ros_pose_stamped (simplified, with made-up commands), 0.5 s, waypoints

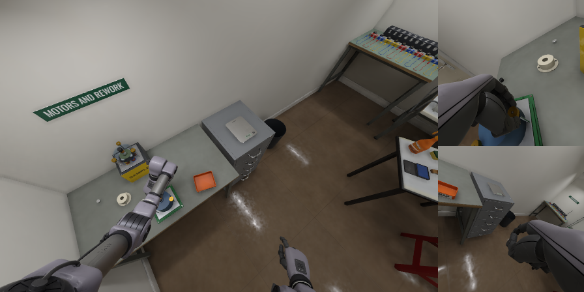R 231 -251 246, 0 0 -100, 100 0 0, 0, tips 32 78 94, 26 110 121, 5 41 64, -11 37 59, -27 36 54. L 321 446 105, 0 0 -100, 97 -24 0, 19, tips 15 -29 124, 22 -63 125, 5 -63 125, -12 -43 55, -28 -40 51. Base. Camera 223 21 1019, 47 15 -87, 31 -95 0
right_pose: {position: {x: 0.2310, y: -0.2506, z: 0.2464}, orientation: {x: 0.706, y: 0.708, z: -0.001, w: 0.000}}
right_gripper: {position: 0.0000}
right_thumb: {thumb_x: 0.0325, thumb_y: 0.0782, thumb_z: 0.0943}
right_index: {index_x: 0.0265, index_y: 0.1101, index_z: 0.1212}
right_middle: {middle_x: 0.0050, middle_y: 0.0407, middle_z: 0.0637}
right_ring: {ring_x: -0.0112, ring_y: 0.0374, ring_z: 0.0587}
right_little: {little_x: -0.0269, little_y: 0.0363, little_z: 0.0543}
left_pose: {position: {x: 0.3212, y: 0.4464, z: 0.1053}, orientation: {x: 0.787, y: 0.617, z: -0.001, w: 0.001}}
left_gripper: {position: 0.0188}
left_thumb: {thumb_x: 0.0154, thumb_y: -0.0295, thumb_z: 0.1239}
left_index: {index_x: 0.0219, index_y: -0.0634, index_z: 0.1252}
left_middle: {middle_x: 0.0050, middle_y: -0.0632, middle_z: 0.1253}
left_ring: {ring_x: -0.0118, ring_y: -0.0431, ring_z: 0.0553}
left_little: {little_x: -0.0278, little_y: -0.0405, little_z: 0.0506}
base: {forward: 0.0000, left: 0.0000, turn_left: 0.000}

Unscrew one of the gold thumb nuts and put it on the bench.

right_pose: {position: {x: 0.2311, y: -0.2503, z: 0.2464}, orientation: {x: 0.706, y: 0.708, z: -0.001, w: 0.000}}
right_thumb: {thumb_x: 0.0324, thumb_y: 0.0781, thumb_z: 0.0943}
right_index: {index_x: 0.0265, index_y: 0.1100, index_z: 0.1208}
right_middle: {middle_x: 0.0050, middle_y: 0.0401, middle_z: 0.0641}
right_ring: {ring_x: -0.0111, ring_y: 0.0379, ring_z: 0.0584}
right_little: {little_x: -0.0266, little_y: 0.0363, little_z: 0.0542}
left_pose: {position: {x: 0.3229, y: 0.4464, z: 0.1056}, orientation: {x: 0.974, y: 0.228, z: 0.001, w: 0.002}}
left_gripper: {position: 0.0270}
left_thumb: {thumb_x: 0.0155, thumb_y: -0.0245, thumb_z: 0.1239}
left_index: {index_x: 0.0220, index_y: -0.0679, index_z: 0.1251}
left_middle: {middle_x: 0.0050, middle_y: -0.0692, middle_z: 0.1247}
left_ring: {ring_x: -0.0116, ring_y: -0.0427, ring_z: 0.0556}
left_little: {little_x: -0.0276, little_y: -0.0406, little_z: 0.0507}
base: {forward: 0.0000, left: 0.0001, turn_left: 0.000}
